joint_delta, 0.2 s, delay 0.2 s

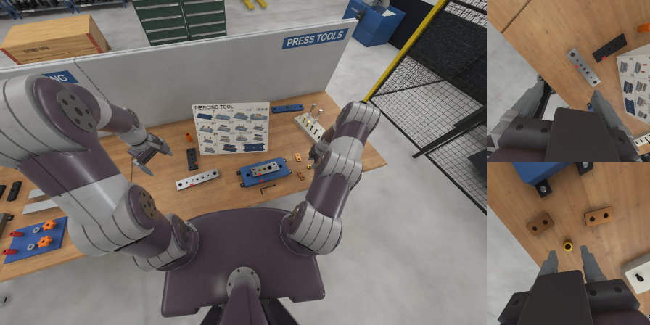R joints 33 71 -9 94 0 23 -121, 437 -435 63, 1 0 -100, 100 -5 1, 46. L joints 20 9 11 120 0 40 35, 358 295 312, 1 1 -100, 82 -58 0, 94. Torso joints 853. Base. Camera 9 -7 863, 50 -4 -86, -9 -100 0

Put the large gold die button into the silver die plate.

R502541510468500481498500 B500500500
